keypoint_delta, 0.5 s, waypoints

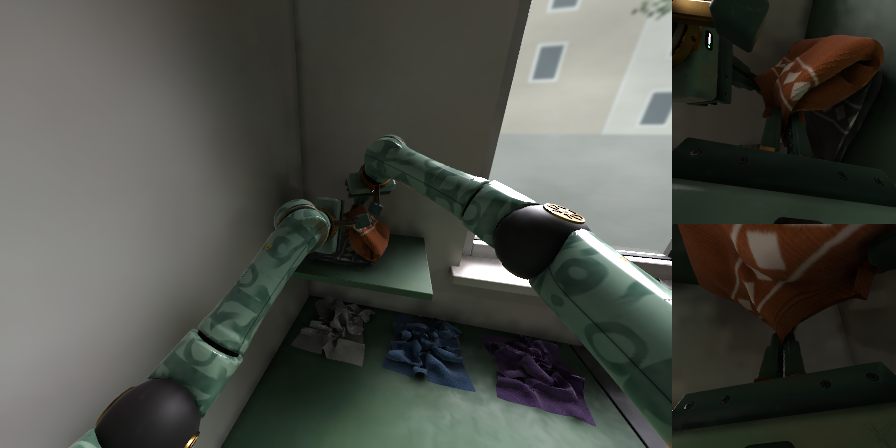R 67 192 649, -17 66 73, -97 3 -26, 5. L 19 219 542, 37 32 87, -11 95 -31, 9. Base. Head -12 22. Camera 1393, 0 38 93, 100 0 0

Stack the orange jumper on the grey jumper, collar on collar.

R489512503492500498502499501 L491504501499501500498510498 B500500500 E500501
